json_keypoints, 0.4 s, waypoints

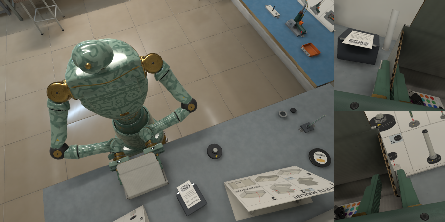R 543 -96 99, 100 -1 -8, -2 -100 -2, 26. L 540 105 106, 100 4 -9, 4 -100 3, 2. Base. Camera 785 120 1206, -45 11 -89, 33 94 -6
{"right": {"points": [423.6, -94.1, 108.6, 543.6, -72.8, 99.5, 542.8, -119.0, 98.7]}, "left": {"points": [420.9, 100.0, 116.0, 540.8, 93.8, 106.1, 539.9, 116.0, 105.4]}, "base": [0.0, 0.0, 0.000]}

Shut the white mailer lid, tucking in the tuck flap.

{"right": {"points": [414.3, -94.0, 110.4, 534.3, -72.9, 100.6, 533.4, -119.1, 99.9]}, "left": {"points": [421.4, 99.9, 115.1, 541.2, 95.0, 104.5, 540.4, 114.9, 104.0]}, "base": [0.0, -0.1, 0.000]}
